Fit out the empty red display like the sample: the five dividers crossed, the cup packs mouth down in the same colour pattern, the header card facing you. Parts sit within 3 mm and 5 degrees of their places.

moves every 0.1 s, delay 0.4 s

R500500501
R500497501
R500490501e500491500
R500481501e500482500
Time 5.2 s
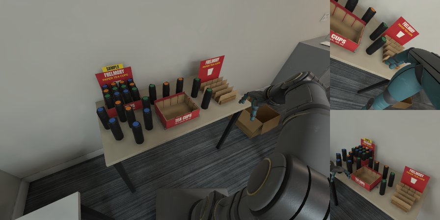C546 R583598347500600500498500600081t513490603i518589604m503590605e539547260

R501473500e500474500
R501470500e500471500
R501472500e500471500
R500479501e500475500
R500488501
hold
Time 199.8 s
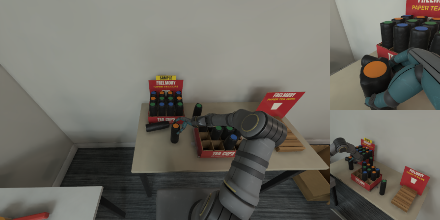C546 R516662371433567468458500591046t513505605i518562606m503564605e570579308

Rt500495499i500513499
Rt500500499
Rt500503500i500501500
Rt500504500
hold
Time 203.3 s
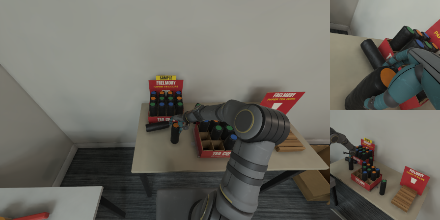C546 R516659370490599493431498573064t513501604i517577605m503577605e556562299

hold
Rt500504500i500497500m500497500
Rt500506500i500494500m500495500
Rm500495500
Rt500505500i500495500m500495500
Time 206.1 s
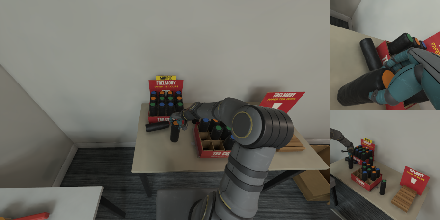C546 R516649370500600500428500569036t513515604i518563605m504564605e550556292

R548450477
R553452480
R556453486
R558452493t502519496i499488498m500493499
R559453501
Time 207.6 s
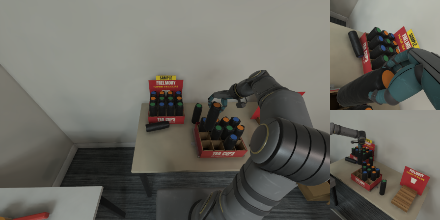C546 R561620365499600499428500569036t513515604i518563605m504564605e553551280

R500512500
hold
hold
hold
hold
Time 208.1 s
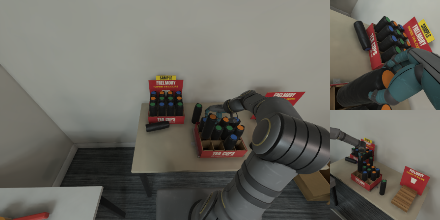C546 R561634365500600499428500569036t514515604i518563605m504564605e556554284

R501502502
R501505503
R501508503
R501509502
R501509501
R501509500
hold
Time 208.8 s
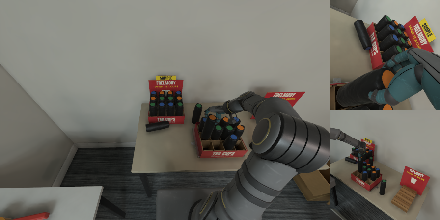C546 R561635365500600499428500569036t514515604i518563605m504564605e557554285

R500503500
hold
hold
R500505500
R500512500500500499500
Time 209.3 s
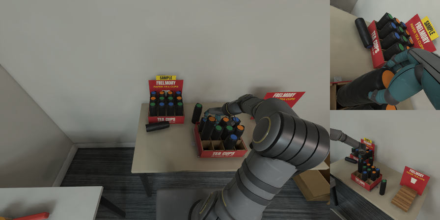C546 R562639365500600499428500569036t514515604i518563605m504564605e558555286

R499525499501500499500
R498535499501500498500
R498539499
R499537499
R499530499
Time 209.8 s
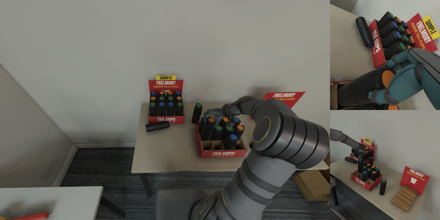C546 R562642365500600500428500569036t514515604i518563605m504564605e559555286

R500522500t501515497i500491498m500494498
R500513500t500505500i500497500m500498500
Rt500499500i500501500m500501500
Rt500499500i500501500
Rt500499500i500502500m500502500
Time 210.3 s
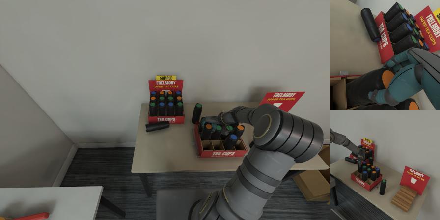C546 R561656365502600500428501569037t514514604i518563605m504564605e563559291

Rt500499500i500502500m500503500
Rt500497500i500504500m500505500
Rt500496500m500504500
Rt500497500m500502500
Rt500499500
hold
Ri500501500
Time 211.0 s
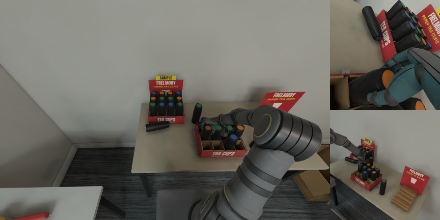C546 R561657365502600500428501569045t513510605i518567605m503569606e564560292

Rt499501500
hold
Rm500499500
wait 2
R500492500t500497500i500503500m500503500
R500482500t500492500i500509500m500509500
R499464500i500508500
R495450501501501500500
R479451505503504499500
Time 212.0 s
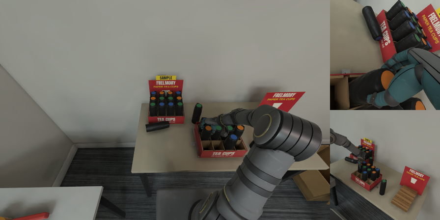C546 R561657365502600500428501569048t513509605i518570605m503569606e563560291

R461461508505507498500
R445483512507510496500
R436501513509511496500
R432515514509512496500
R431520514510513496500
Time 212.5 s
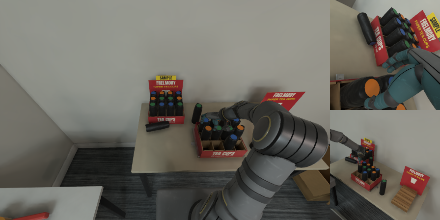C546 R558642365502600502429500571064t513502605i518577605m503578606e555554284

R431522514509513495500
R431522513509513495500
R431523514509513495500e492512531
R431522514510513495500e490517538
R431522515510513495500
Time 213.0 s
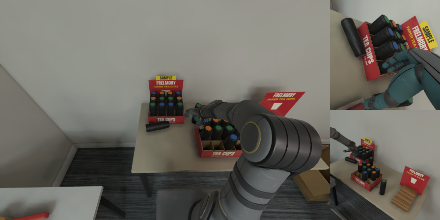C546 R530645372510599514443494582064t513501605i518577605m503578606e548552284

R430521515510513495500
R430522515510512495500
R430522515510512495500
R430523514510513495500
R431524514510513496500
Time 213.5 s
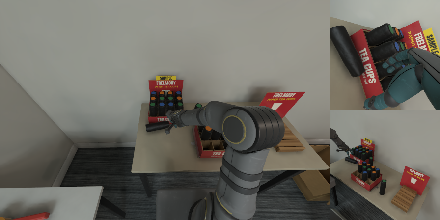C546 R503654378520595524457487589064t513501605i518577605m503578606e542559298

R436529513509512496500e446557528
R444533512508510496500e449560521
R461534508506507497500
R478530505
R492520503503502499500
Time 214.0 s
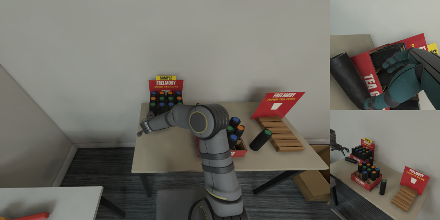C546 R478662383530591530471478593064t513501605i518577605m503578606e524576313

hold
hold
hold
hold
hold
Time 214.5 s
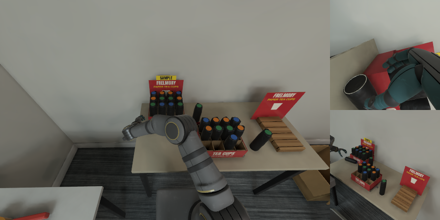C545 R465673384535587533477473594064t513501605i518577605m503578606e512590316

hold
hold
R502499500
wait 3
R503504503
R505511505500500501500
R509520509
R512526511
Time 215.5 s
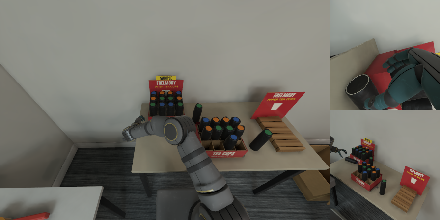C546 R466674385535587534477473594064t513501605i518577605m503578606e513591317

R513529512
R513528511
R511525510
R509520508
R506513505
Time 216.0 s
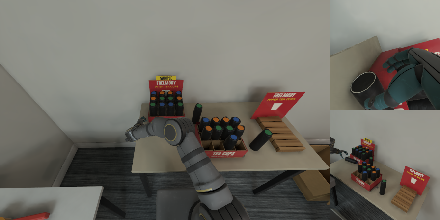C546 R469682389535587534478473594064t513501605i518577605m503578606e513596318

hold
hold
Rt500502500i500498500m500498500
Rt500504500i500495500m500495500
Rt500504500
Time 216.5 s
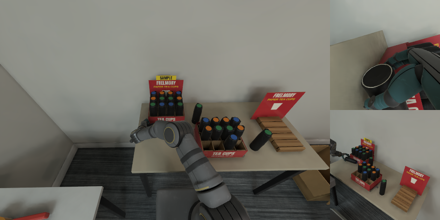C546 R472689391535587534478473594064t513501605i518577605m503578606e513601320

Rt500504500i500495500m500495500
Rt500504500i500495500m500495500
Rt500504500i500495500m500495500
Rt500504500i500495500m500495500
Rt500499500i500495500m500500499
Rt500503500i500498500m500499499
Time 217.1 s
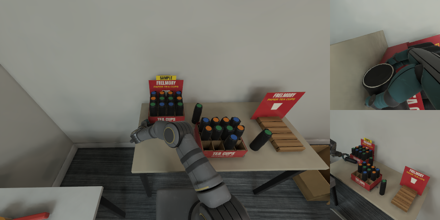C546 R472689391535587534478473594054t513506605i518572605m503572606e513601320

Rt500511499i500495499m500497499
Rt501520498i500491499m500494499
Rt501520497i499489498m500493499
Rt501520497i499487498m500491499
Ri499486498m500490499
hold
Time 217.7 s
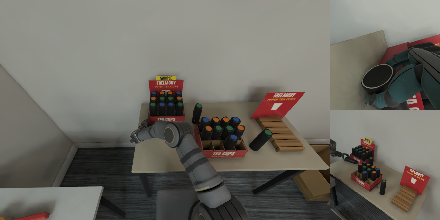C546 R472689391535587534478473594048t513508604i518567605m503569605e513601320

Rt501519497
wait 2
R501499494498500500500
R501498487496500499500
R501497479493500498500
R501496473490500498500
R501497468487500497500
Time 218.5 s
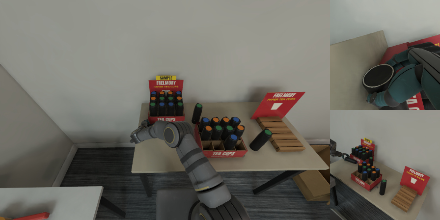C546 R472689391535587534478473594045t513509604i517566605m503567605e513601320

R501498466485500497500
R501499467485500497500
R502500469486500497500
R502501473490500497500
R501502478494500498500t500515498i500491499m500494499
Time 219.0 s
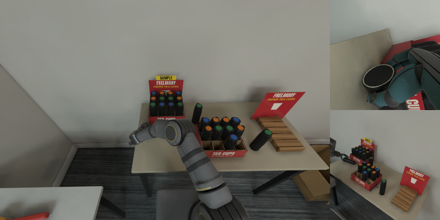C545 R471688380538590522477486596045t513509604i517566605m503567605e514595318

R501501486t500505500i500497500m500498500
Rt500499500i500501500m500501500
Rt500499500i500501500m500501500
Rt500499500i500502500m500502500
Rt500499500i500502500m500502500
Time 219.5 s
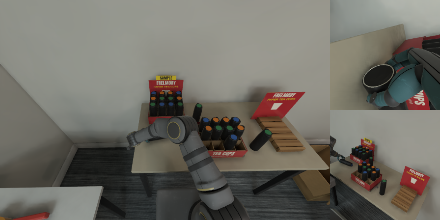C546 R472689370541591510476500597046t513509604i518566605m503568605e516592318

Rt500495500i500507500m500506500
Rt500492500i500510500m500508500
Rt500494500i500508500
Rt500498500i500504500
hold
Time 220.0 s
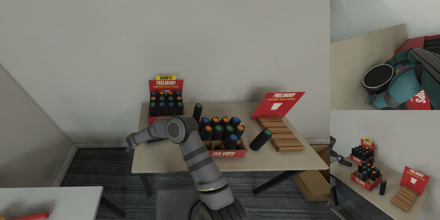C546 R472689369541591510476500597056t513504604i518572606m503573606e516592318

hold
hold
R504500501499500503500
R507499502499500507500
R514499503499499513500
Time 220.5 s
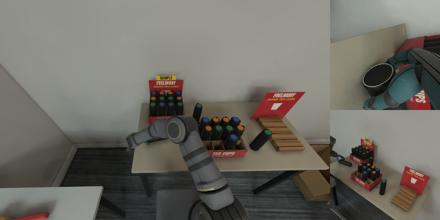C546 R472689369541591510476500597065t513500604i518578606m503578606e516592318

R519498504499498518500e534484505
R524498505498498521500
R526499505497498524500
R527499505497498525500
R527500505497498525500
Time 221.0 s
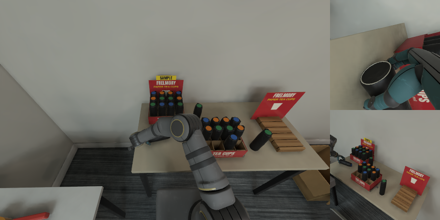C545 R474689369531595510476498597065t513500604i518578606m503578606e520588318

R527500505497498525500
R527500505498497525500
R527500505498497525500
R527500505498497526500
R527500505498498526500
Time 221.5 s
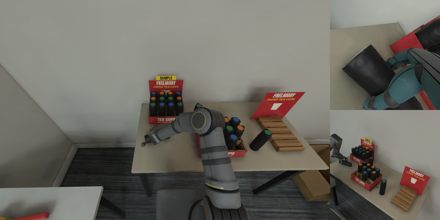C546 R485689373495600506475493596065t513500604i518578606m503578606e540585321

R527500506498498526500
R526499506498498525500
R525499507499498524500
R522500506499498520500
R516500504500499515500
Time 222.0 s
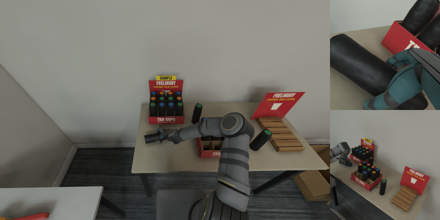C546 R494689374461592502475487596065t513500604i518578606m503578606e568596319

R510500503
R505500501500500504500
hold
Rt500503500i500498500m501498500
Rt500505500i500496500m501495500
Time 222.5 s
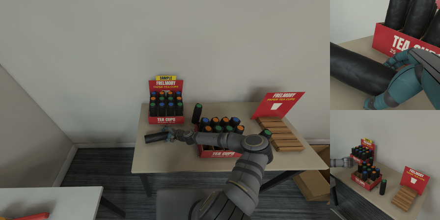C546 R500689376441581500476483596065t513500604i518578606m503578606e585614309

Rt500505500
Rt500505500i500496500m500495500
Rt500505500i500496500m500495500
Rt500505500i500496500m500495500
Rt500504500i500496500m500495500
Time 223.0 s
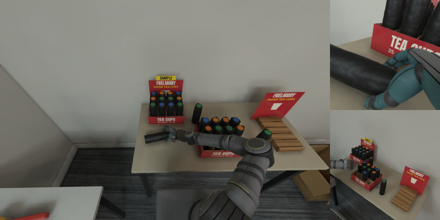C546 R500689376441581500476483596058t513504604i518575606m504574606e586615309

Rt500504500i500496500m500495500
Rt500504500i500495500m500495500
Rt500499500i500501500m500494500
Rt500503500i500499500m500499500
Rt500511499i500494499m500498499
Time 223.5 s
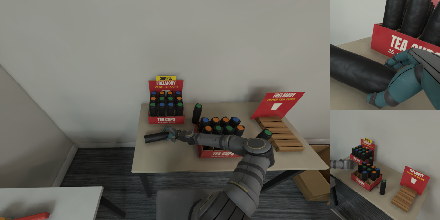C546 R500689376441581500476483596047t513510604i518570606m504567606e586615309

Rt501520497i500489498m500496498
Rt501520497i500488499m500494498
Rt502520496i500487498m500492498
Rm500492498
Ri499487498
